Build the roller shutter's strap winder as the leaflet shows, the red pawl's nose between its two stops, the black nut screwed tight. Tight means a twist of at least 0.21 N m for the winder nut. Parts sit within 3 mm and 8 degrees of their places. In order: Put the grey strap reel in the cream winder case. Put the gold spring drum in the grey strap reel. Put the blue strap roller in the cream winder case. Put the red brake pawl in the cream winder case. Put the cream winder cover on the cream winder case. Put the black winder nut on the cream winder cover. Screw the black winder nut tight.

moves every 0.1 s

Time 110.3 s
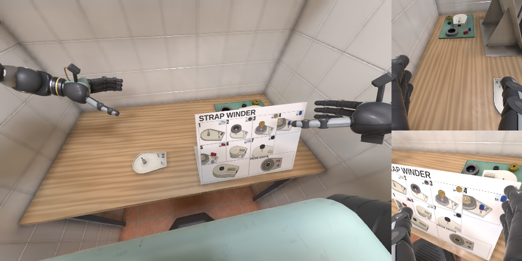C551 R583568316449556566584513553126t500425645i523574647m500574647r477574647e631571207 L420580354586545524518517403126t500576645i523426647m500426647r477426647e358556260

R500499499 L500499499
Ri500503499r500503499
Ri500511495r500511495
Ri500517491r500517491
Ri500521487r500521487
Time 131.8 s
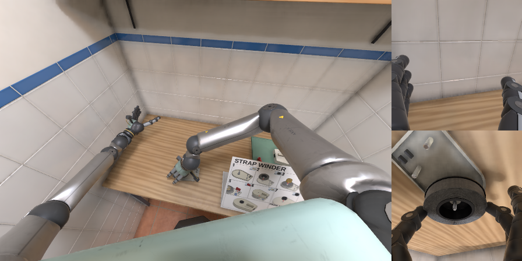C551 R475678322473593525433501426082t500447645i523578645m500547646r477578645e562580323 L424642395543497590590505457126t500576645i523426647m500426647r477426647e388615256

R501509499
R501509498
R501508499
R501508499
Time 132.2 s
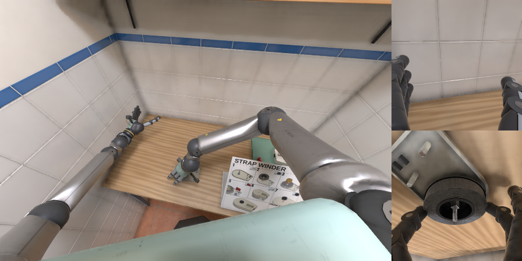C551 R475682322473593525433501426082t500447645i523578645m500547646r477578645e562583322 L424642395543497590590505457126t500576645i523426647m500426647r477426647e388615256

R501508499
hold
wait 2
R500500499t500518499m500475497
R500501499t500506500m500491500
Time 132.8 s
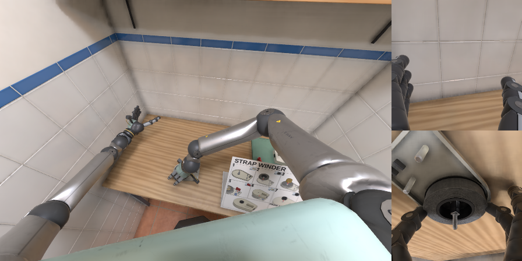C551 R475685322473593525433501426083t500447645i523578645m500547646r477578645e562584321 L424642395543497590590505457126t500576645i523426647m500426647r477426647e388615256

R501500499t500499500m500501500
hold
R501499499t500499500
R501497499m500501500
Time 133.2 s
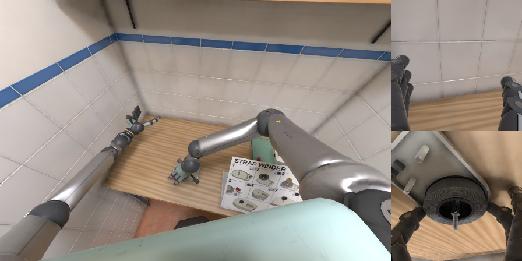C551 R475685322473593525433500426087t500445645i523578645m500549646r477578645e562584321 L424642395543497590590505457126t500576645i523426647m500426647r477426647e388615256

R500491499t500498500m500502500e498493503
R501484500t500498501
R503476502i500504498m500502500r500504498
R506471506500502500500t500494500i500525484m500497500r500525484
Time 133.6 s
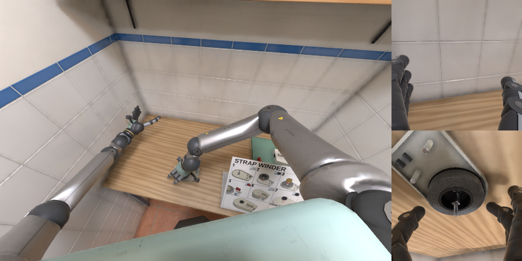C551 R475678322473593525433501426090t500443645i523579645m500551646r477579645e563580323 L424642395543497590590505457126t500576645i523426647m500426647r477426647e388615256

R513475517500505500500t500499499m500494500
R522482529500508500500t500503499m500490500
R527488535500510500500t500506499m500489500
R530492539500511500500t500506500m500489500e523487499
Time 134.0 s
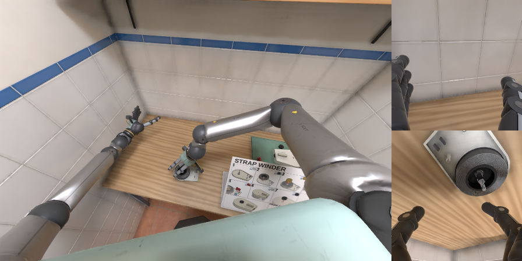C551 R484670334476593528425501434081t500444645i523602630m500542646r477602630e571574323 L424642395543497590590505457126t500576645i523426647m500426647r477426647e388615256

R531494540500511500500t500507500m500495500e522488498
R531494541500511500500t500509500m500496500e520490497
R530494539500511500500t500511500
R530494541501511500500t500512500
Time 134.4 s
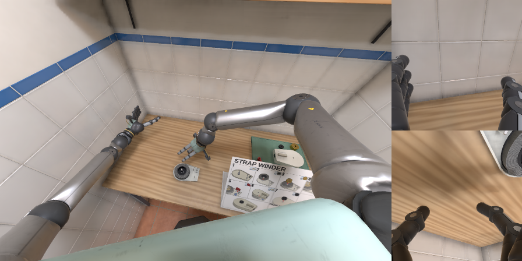C551 R497668352481593531415500447067t500452645i523602629m500536646r477602629e580570322 L424642395543497590590505457126t500576645i523426647m500426647r477426647e388615256

R531494541501511500500t500511500
R531494539500511500500t500501500m500495500
R532494536500511500500t500506500i500497503m500486498r500497503
R534495531501511500500t500502500i500500499m500501500r500500499
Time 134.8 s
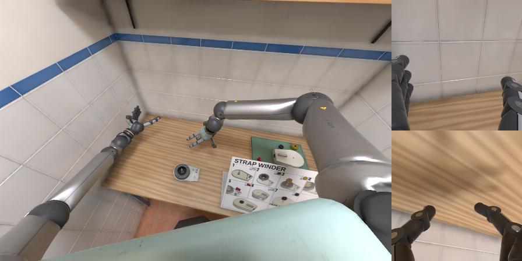C551 R511665370486593534407500462054t500460645i523602630m500531646r477602630e586568320 L424642394543498590590505457126t500576645i523426647m500426647r477426647e388615256

R536496525501511500500t500504500i500500499m500499500r500500499e512495496
R539497520500511500500m500507501e514494495
R542498513500511500500i500504496r500504496e516496493
R544499507501511500500i500504496r500504496
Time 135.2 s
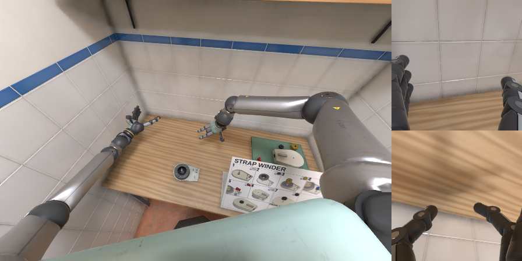C551 R528664379492593536402500478053t500463645i523599633m500533646r477599633e593565317 L424642394543497590590505457126t500576645i523426647m500426647r477426647e387615256

R547499501501511500500
R548500496500511500500
R551501493500511500500
R550502491500511500500
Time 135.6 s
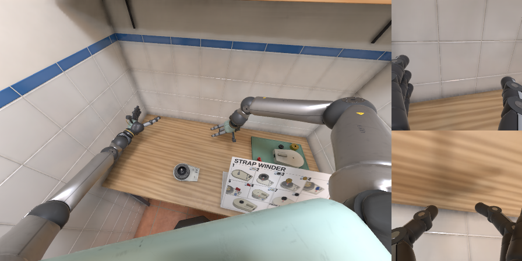C551 R550665378498593538400500495054t500463645i523599633m500534646r477599633e605565309 L424642394543497590590505457126t500576645i523426647m500426647r477426647e387615256

R550502491500511500500i500504496r500504496e523496482
R550501491500511500500
R549501492500511500500
R550502492500511499500i500504496r500504496
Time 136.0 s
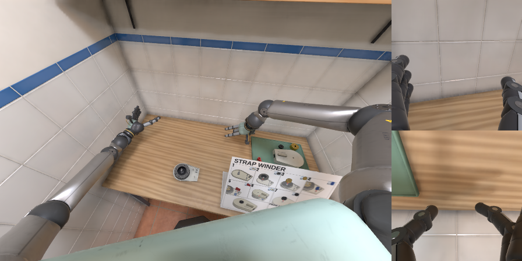C551 R572666375504593537401500512054t500463645i523598633m500534646r477598633e616563300 L424642395543498590590505457126t500576645i523426647m500426647r477426647e387615256

R551501492500511499500
R550501492500511500500
R550501491500511500500i500504496r500504496
R549501491500511500500
